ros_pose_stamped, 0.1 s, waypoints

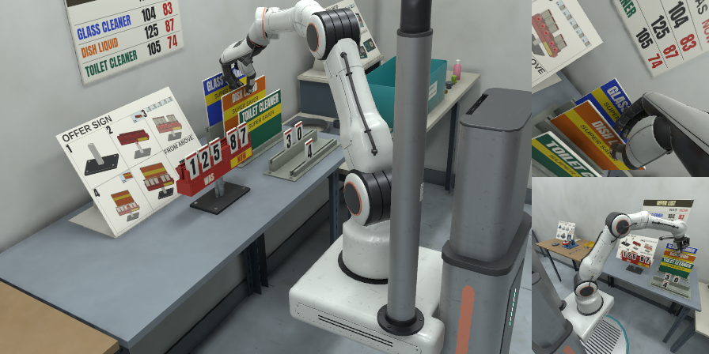R 717 -427 1055, 12 -37 -92, 99 2 11, 17, tips 21 47 177, 34 85 178, 9 85 178, -14 57 94, -31 55 84. Base. Camera -358 980 1626, 52 -72 -46, -83 -55 -7
pose: {position: {x: 0.7174, y: -0.4274, z: 1.0546}, orientation: {x: 0.693, y: 0.694, z: -0.090, w: 0.174}}
gripper: {position: 0.0166}
thumb: {thumb_x: 0.0208, thumb_y: 0.0474, thumb_z: 0.1768}
index: {index_x: 0.0335, index_y: 0.0852, index_z: 0.1782}
middle: {middle_x: 0.0090, middle_y: 0.0853, middle_z: 0.1777}
ring: {ring_x: -0.0138, ring_y: 0.0571, ring_z: 0.0938}
little: {little_x: -0.0306, little_y: 0.0554, little_z: 0.0843}
base: {forward: 0.0000, left: 0.0000, turn_left: 0.000}

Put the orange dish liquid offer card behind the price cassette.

pose: {position: {x: 0.7176, y: -0.4274, z: 1.0543}, orientation: {x: 0.694, y: 0.694, z: -0.084, w: 0.173}}
gripper: {position: 0.0040}
thumb: {thumb_x: 0.0209, thumb_y: 0.0544, thumb_z: 0.1768}
index: {index_x: 0.0336, index_y: 0.0778, index_z: 0.1783}
middle: {middle_x: 0.0090, middle_y: 0.0792, middle_z: 0.1777}
ring: {ring_x: -0.0139, ring_y: 0.0572, ring_z: 0.0936}
little: {little_x: -0.0300, little_y: 0.0555, little_z: 0.0832}
base: {forward: -0.0001, left: 0.0000, turn_left: 0.000}
